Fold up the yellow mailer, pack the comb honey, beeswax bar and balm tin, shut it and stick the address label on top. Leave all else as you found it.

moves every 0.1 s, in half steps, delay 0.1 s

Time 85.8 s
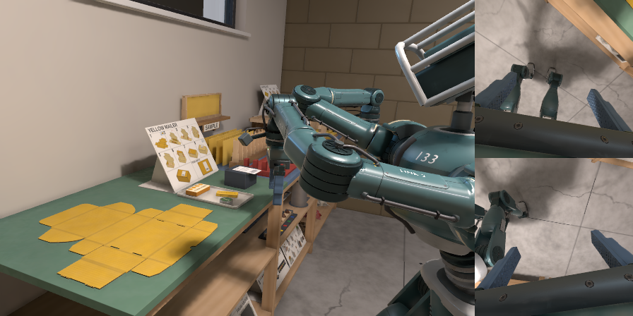C514 R617579572500600500502500600110e552527536 L527581470499600500503500600110e538543397

hold
R500494500 L500496500
R500482500e500482500 L500482500e500482500
R500466500e500464500 L500464500e500464500
R500452500e500454500 L500450500e500452500
R500448500e501454499 L500448500e501452501
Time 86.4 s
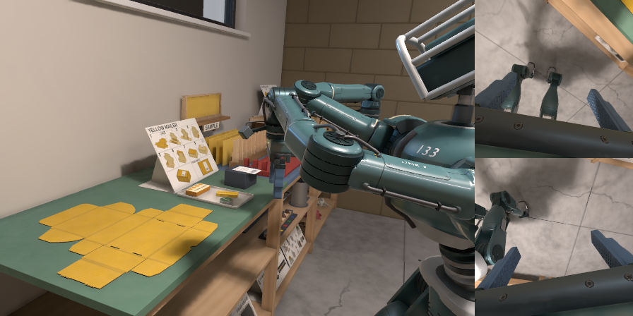C514 R618572572500600500502500600110e552521536 L527574470499600501503500600110e538537397

R500452500e501458499 L500454500e501456501
R500460500e500462500 L500460500e500462500
R500462500e500462500 L500462500e500462500
R500462500e500460500 L500462500e500462500
R500464500e500460500 L500464500e499462499
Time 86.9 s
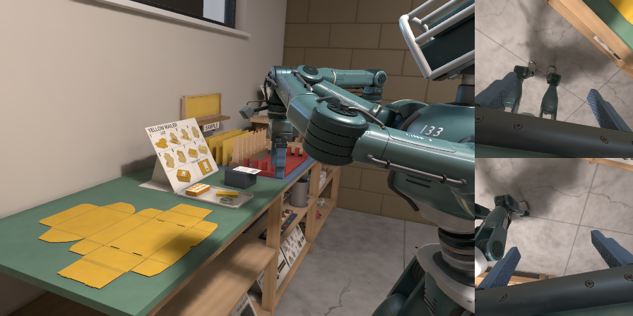C514 R617562572500600500502500600110e552513536 L527564470499600500503500600110e538528397

R500472500e499462501 L500472500e499466499
hold
hold
hold
hold
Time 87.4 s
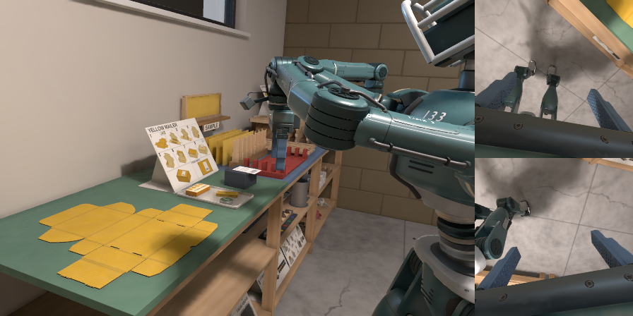C514 R617558572500600500502500600110e552506536 L527560470499600500503500600110e538522397

hold
B501500499
B507500495
B517500488
B529499479
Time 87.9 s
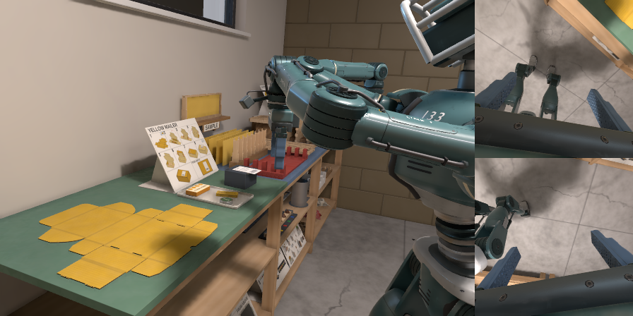C514 R617558572500600500502500600110e552506536 L526559470499600501504500600110e537522397

B541498471
B550497464
B558497459
B564497454
B568496452
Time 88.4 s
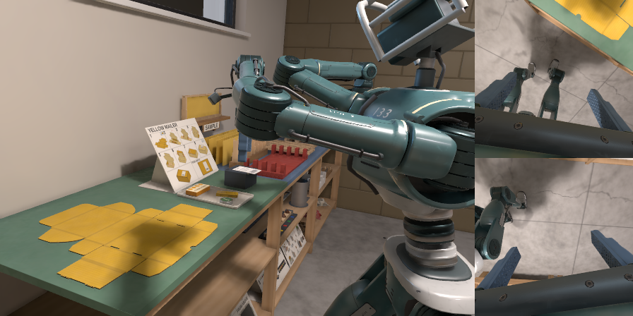C514 R608558575500600500514500599110e540506546 L505559485499600501516500599110e511522410

B569496450
B568496451
B565496453
B560496456
B553497461
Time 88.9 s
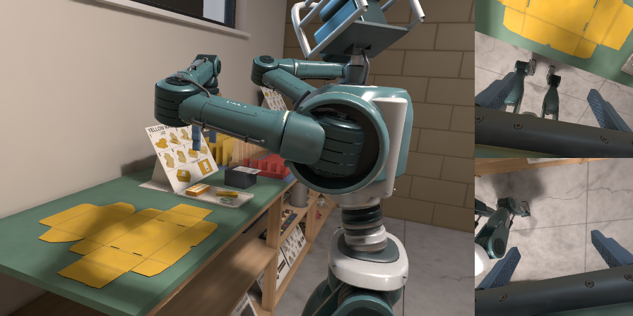C514 R594558582500600500533500594110e521506568 L476559513500600501534500594110e464522441

B545498467
B535499475
B523499483
B511500492
hold
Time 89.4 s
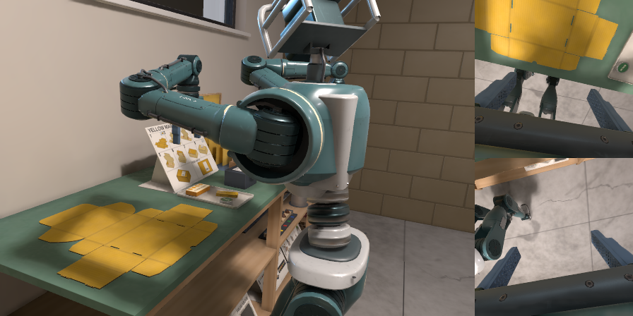C514 R589558586500600500541500591110e515506578 L465559527500600500542500591110e448522456

hold
hold
hold
hold
hold
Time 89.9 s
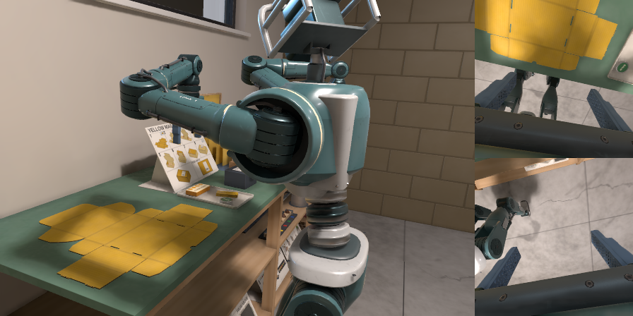C514 R589558586500600500541500591110e515506578 L466559527500600501542500591110e448522455

hold
E512508
E535525
E561543
E572551
E559542
